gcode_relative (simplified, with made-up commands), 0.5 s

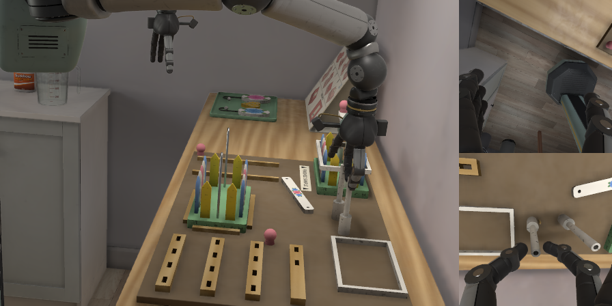R 662 -333 141, 2 7 -100, 22 97 7, 20, tips 0 -20 145, 23 102 129, 0 18 146, -23 103 129. L 407 425 228, 0 0 -100, 0 -100 0, 126, tips 0 76 145, 23 -74 147, 0 -74 147, -23 -74 147. Base. Camera 21 -1534 631, 28 91 -32, 96 -27 7

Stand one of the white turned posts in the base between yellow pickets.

T1 G91 G1 X0.1 Y0.7 Z-3.9 A0.0 B0.0 C0.0 S5.3
T1 M100 (thumb) 0.0 3.7 0.0
T1 M100 (middle) 0.0 -4.9 0.0
